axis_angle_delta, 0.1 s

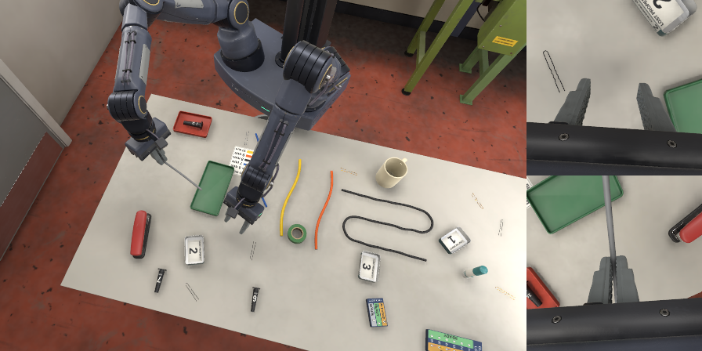R 594 -16 209, 0 20 -98, 100 1 0, 5. L 580 251 73, 42 -2 -91, 0 -100 2, 50. Base. Camera 811 476 1117, -36 -22 -90, -61 79 5

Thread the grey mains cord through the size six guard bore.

right position: 0.0 0.0 0.0; gripper: 0.0
left position: 3.1 5.5 0.2; rotation: 0.07 -0.01 1.00 9.2
base: 0.0 0.0 0.0
